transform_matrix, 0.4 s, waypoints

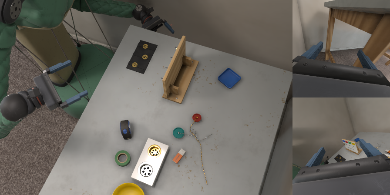R 463 -440 1168, 64 76 -11, 74 -65 -19, 110. L 545 131 643, 83 -55 -7, -55 -83 3, 110. Camera 943 -805 2075, -23 36 -90, 94 33 -11
right matrix: 0.216 0.737 0.641 0.463 -0.038 -0.650 0.759 -0.440 0.976 -0.188 -0.112 1.168; gripper: 0.110
left matrix: 0.075 -0.553 0.829 0.545 -0.016 -0.832 -0.554 0.131 0.997 0.028 -0.072 0.643; gripper: 0.110

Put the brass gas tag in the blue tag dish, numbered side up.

right matrix: 0.258 0.722 0.642 0.478 -0.031 -0.658 0.753 -0.426 0.966 -0.215 -0.147 1.164; gripper: 0.087
left matrix: 0.075 -0.553 0.829 0.546 -0.016 -0.832 -0.554 0.131 0.997 0.028 -0.072 0.643
